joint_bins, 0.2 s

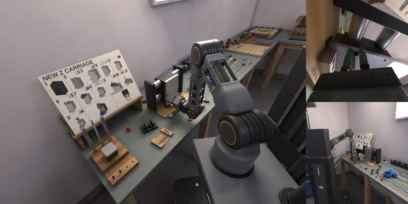R joints 80 54 126 -32 -90 60, 238 -444 83, 66 -75 0, 37 33 87, 14. Torso joints 479. Base. Camera 337 301 637, 0 -80 -61, -100 6 -8

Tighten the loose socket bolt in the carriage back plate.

128 128 128 128 128 111 1 128 128 128 128
